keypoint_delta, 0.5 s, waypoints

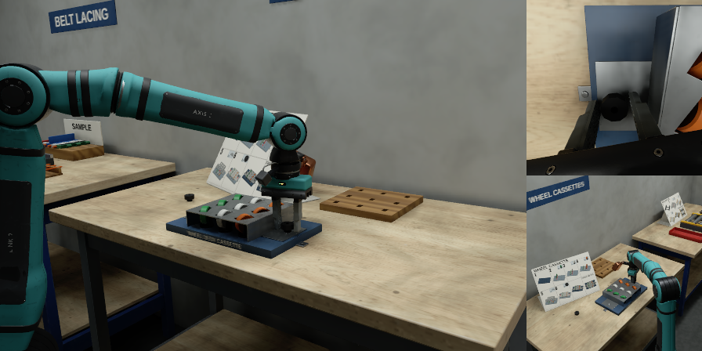R 42 377 1088, 0 100 0, -90 0 43, 38. Camera 420, -1 23 97, 100 4 0

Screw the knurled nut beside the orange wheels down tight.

R500500499489500568510501436
